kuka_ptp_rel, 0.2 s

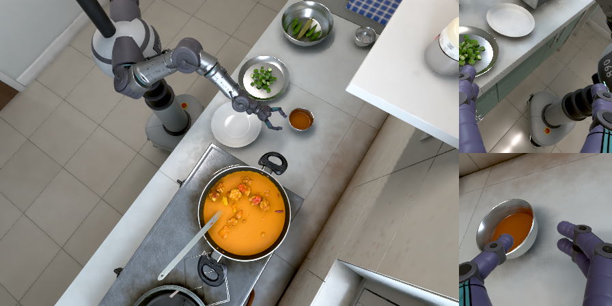R joints 118 -1 -33 82 -10 20 150, 513 -381 87, 78 -42 -46, -58 -76 -29, 33, tips 0 -23 96, 8 22 97, -8 22 97. L joints 142 28 38 66 15 -88 16, 352 90 300, -20 -81 -54, -98 13 17, 83, tips 0 50 96, 8 -49 97, -8 -49 97. Torso joints 222. Camera 325 -722 952, -2 29 -96, 98 -18 -7

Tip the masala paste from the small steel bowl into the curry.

R: PTP_REL {A1 -4.23, A2 0.44, A3 -0.73, A4 -11.03, A5 4.92, A6 -9.81, A7 1.81}
R: GRIP(33.4)
